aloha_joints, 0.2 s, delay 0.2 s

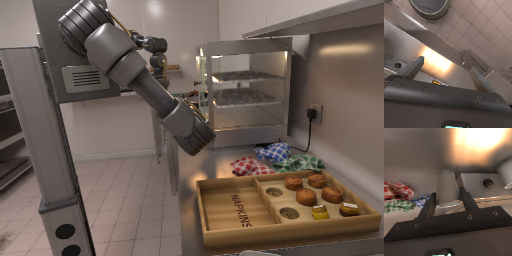R joints 36 15 -74 104 -10 -89 85, 507 -26 90, 64 0 -77, 0 100 0, 55. L joints 97 51 -106 126 -79 -2 164, 417 325 224, 0 0 -100, 0 100 0, 110. Torso joints 945. Base. Camera 32 -913 456, 39 87 -30, 90 -43 -7
[1.695, 0.895, -1.842, 2.204, -1.385, -0.040, 2.866, 1.00, 0.632, 0.259, -1.299, 1.819, -0.173, -1.548, 1.479, 0.50, 0.945, 0.000, 0.000, 0.000]

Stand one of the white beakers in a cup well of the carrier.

[1.695, 0.896, -1.842, 2.204, -1.385, -0.040, 2.866, 1.00, 0.505, 0.408, -1.138, 2.082, -0.168, -1.629, 1.340, 0.49, 0.945, 0.000, 0.000, 0.000]
